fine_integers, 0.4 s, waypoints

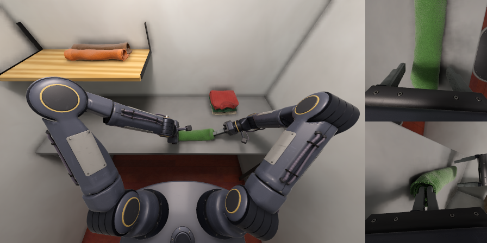R 439 -194 841, 0 83 -56, -24 54 80, 5. L 425 29 857, 40 -18 -90, -91 0 -41, 88. Base. Head 0 52. Camera 48 -1 1468, 61 0 -79, 0 -100 0
43942,-19353,84105,-3238,26590,14096,456,42520,2924,85728,-20149,20977,-6228,8776,0,0,0,-4,9082

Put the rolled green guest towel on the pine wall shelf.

43944,-19350,84107,-3213,26611,14082,0,43431,2618,83606,-20089,20782,-5746,7476,-1,10,0,23,9064
